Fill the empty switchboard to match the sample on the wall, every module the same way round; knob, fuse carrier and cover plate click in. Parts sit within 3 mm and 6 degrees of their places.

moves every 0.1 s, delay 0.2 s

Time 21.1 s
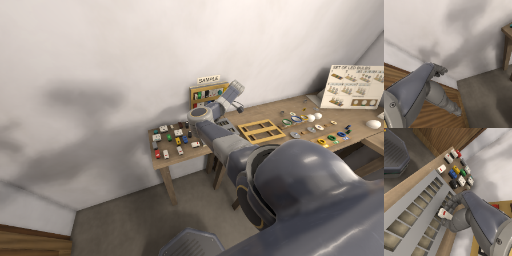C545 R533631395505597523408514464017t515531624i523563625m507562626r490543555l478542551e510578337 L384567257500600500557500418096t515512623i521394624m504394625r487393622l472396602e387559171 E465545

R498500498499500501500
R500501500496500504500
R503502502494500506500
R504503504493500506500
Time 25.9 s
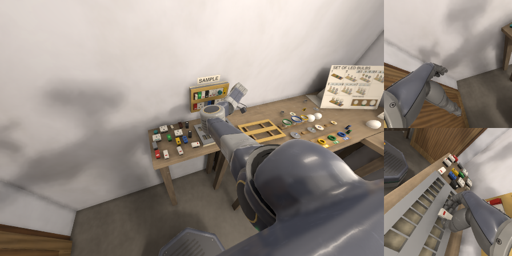C545 R536634395496599513408501462020t515529625i524565625m506564626r490543555l478542551e521577340 L384567257500600500557500418096t515512623i521394624m504394625r487393622l472396602e387559171 E465545

R501493499t500496500i500505500m500504500r500498504l501498503
R500487500i500503501l501497505
R500483500i500500501r500498507l500499503e499488503
R500483499i500499500r500499504l500499505
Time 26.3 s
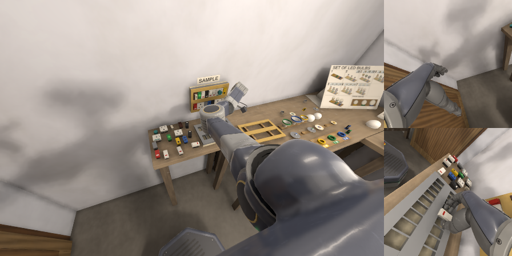C545 R536633395496599513408501462029t515525625i524569625m506568626r490542557l478541552e521577340 L384567257500600500557500418096t515512623i521394624m504394625r487393622l472396602e386559171 E465545

R500489499
R501496499r500500502l501499504
hold
Rr500500502
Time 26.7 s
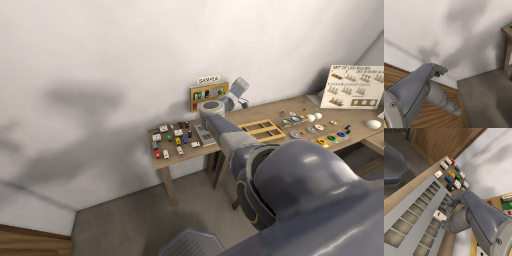C545 R536627396496599513408502462030t515524625i524569625m506569626r490540562l478539558e520573341 L384567257500600500557500418096t515512623i521394624m504394625r487393622l472396602e387559171 E465545

R499500498r500500502l500500501
R494499493
R487499487499500500500r500500502
R478500480498499500500e471503489
R471500474498499500500e463495487
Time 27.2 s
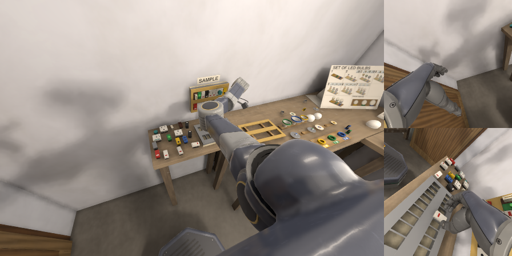C545 R535627394496599513407501462030t515524625i524569625m506569626r490540565l478539559e518574340 L384567257500600500557500418096t515512623i521394624m504394625r487393622l472396602e386559171 E465545

R467500470497499499500e458491482
R465500468497499499500e459492479
R465500467497499499500e461492476
R465500468497498499500e464486475
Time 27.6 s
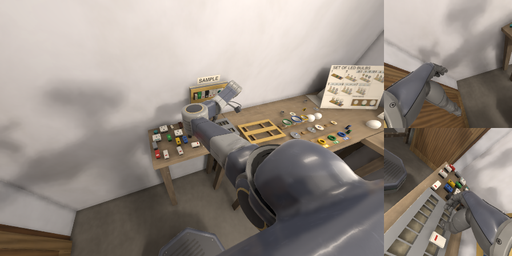C545 R523627384497599510408501461030t515524625i524569625m506569626r490540566l478539560e502572334 L384567257500600500557500418096t515512623i521394624m504394625r487393622l472396602e387559171 E465545

R465499468497498499500e467475475
R466500468497499499500e471468475
R466500469497499499500e476465474
R467500470497499499500e481466475
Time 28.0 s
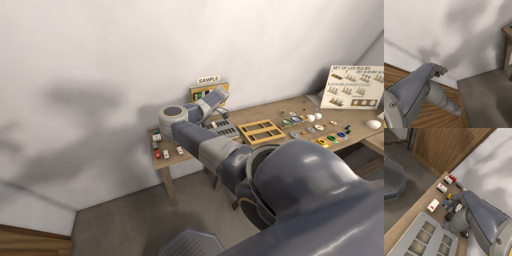C545 R509628371498600506409501459030t515524625i524569625m506569626r490540566l478539560e486566323 L384567257500600500557500418096t515512623i521394624m504394625r487393622l472396602e387559171 E465545

R470500472497499500500e483479475
R475501476498499500500e485492477
R482506483498499500500e490499484
R488510489
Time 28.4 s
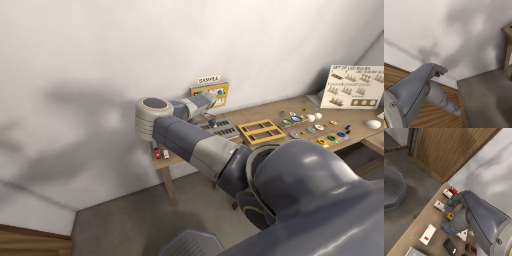C545 R493628357499600502409500458030t515524625i524569625m506569626r490540566l478539560e476552311 L384567257500600500557500418096t515512623i521394624m504394625r487393622l472396602e387559172 E465545

R495510495
R500509499
R501505500500500500500
hold
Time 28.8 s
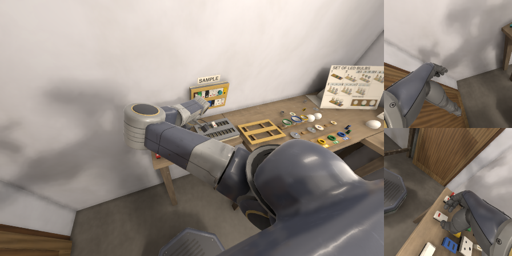C545 R486631350500600500410500457030t515524625i524569625m506569626r490540566l478539560e473553306 L384567257500600500557500418096t515512623i521394624m504394625r487393622l472396602e387559172 E465545

hold
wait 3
R502500501
hold
R502499500
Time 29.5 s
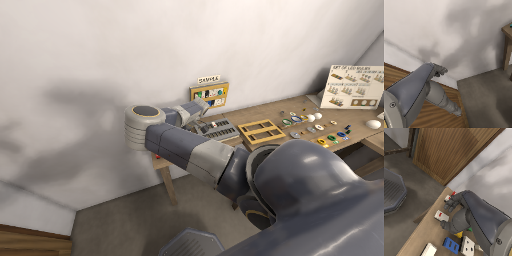C545 R486633350500600500410500457030t515524625i524569625m506569626r490540566l478539560e473554306 L384567257500600500557500418096t515512623i521394624m504394625r487393622l472396602e387559172 E465545

hold
hold
R500504500500501500500
R499509501
R499512501500501500500
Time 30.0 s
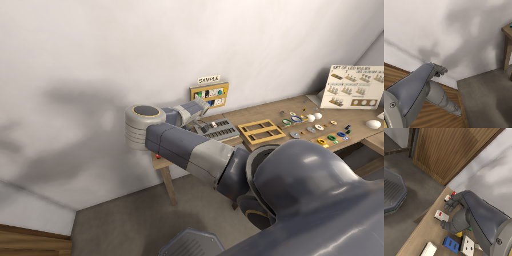C545 R486633351500600500410500457030t515524625i524569625m506569626r490540566l478539560e473554306 L384567257500600500557500418096t515512623i521394624m504394625r487393622l472396602e387559172 E465545

R500512500
R501509499
R501505500
R501502500
